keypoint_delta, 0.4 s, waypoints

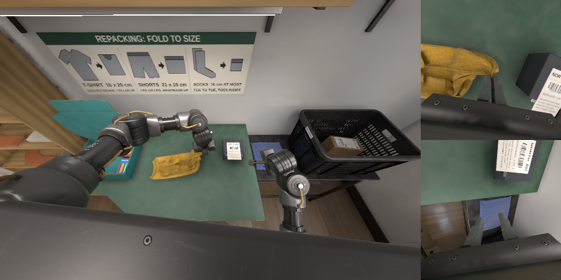R 266 629 318, 9 88 46, -27 -42 86, 35. L -25 690 408, 5 98 20, 99 -7 10, 5. Base. Head 6 54. Camera 769, 0 81 58, 100 0 0

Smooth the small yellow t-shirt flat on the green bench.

R500500501499500498500501499 L505503501505500501496501500 B500500500 E501500
